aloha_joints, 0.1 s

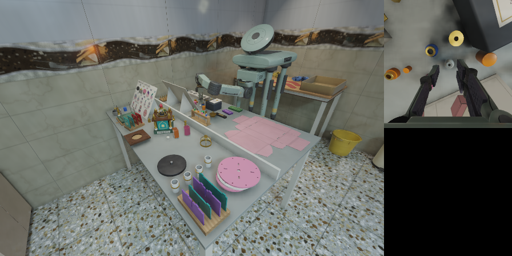R joints -1 105 82 117 72 90 93, 437 -363 60, 0 0 -100, 50 87 0, 37. Torso joints 575. Base. Camera 1433 839 663, -51 -70 -51, -79 61 -4
[-0.018, 1.840, 1.426, 2.046, 1.265, 1.576, 1.619, 0.31, 0.575, 0.000, 0.000, 0.000]

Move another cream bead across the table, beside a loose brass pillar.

[-0.021, 1.836, 1.430, 2.051, 1.272, 1.570, 1.617, 0.31, 0.575, 0.000, 0.000, 0.000]
